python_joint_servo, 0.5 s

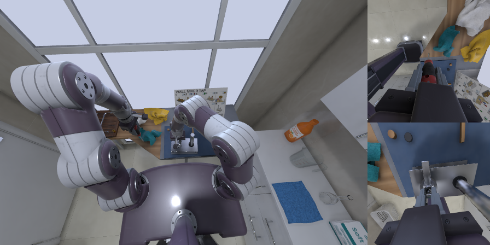R joints -32 29 59 73 0 18 34, 363 4 126, 1 0 -100, -2 -100 0, 15. L joints 9 16 12 123 1 29 65, 368 236 319, 0 -1 -100, 96 -27 0, 33. Torso joints 932. Base. Camera 12 -4 924, 54 -5 -84, -9 -100 0
right.servo_j([-0.567, 0.502, 1.036, 1.280, -0.004, 0.315, 0.588])
right.gripper.move(0.015)
left.servo_j([0.152, 0.272, 0.216, 2.147, 0.011, 0.505, 1.135])
left.gripper.move(0.033)
torso.move(0.932)
base.move(0.000, 0.000, 0.000)

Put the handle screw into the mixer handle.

right.servo_j([-0.549, 0.437, 1.028, 1.323, 0.020, 0.340, 0.487])
left.servo_j([0.145, 0.270, 0.217, 2.149, 0.011, 0.504, 1.142])
left.gripper.move(0.023)
